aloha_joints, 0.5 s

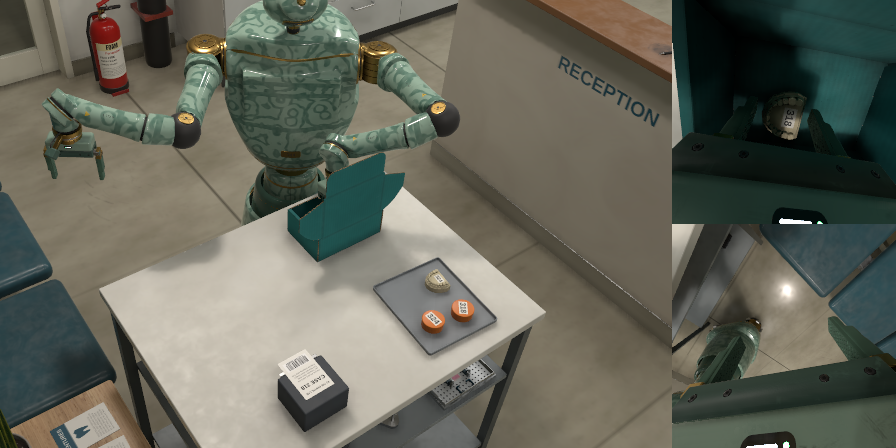R joints 95 0 73 91 45 136 39, 430 -547 188, 0 0 -100, 0 -100 0, 110. L joints 106 33 -117 128 93 -91 158, 404 147 35, 20 11 -97, 51 -86 1, 67. Torso joints 262. Base. Camera 1922 21 1466, -72 5 -69, 2 100 5
[1.845, 0.577, -2.048, 2.237, 1.628, -1.593, 2.755, 0.61, 1.650, 0.004, 1.274, 1.591, 0.782, 2.382, 0.682, 1.00, 0.262, 0.000, 0.000, 0.000]

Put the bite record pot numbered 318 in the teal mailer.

[2.165, 0.592, -1.938, 2.303, 2.025, -1.674, 2.710, 0.63, 1.650, 0.004, 1.274, 1.591, 0.783, 2.382, 0.682, 1.00, 0.262, 0.000, 0.000, 0.000]
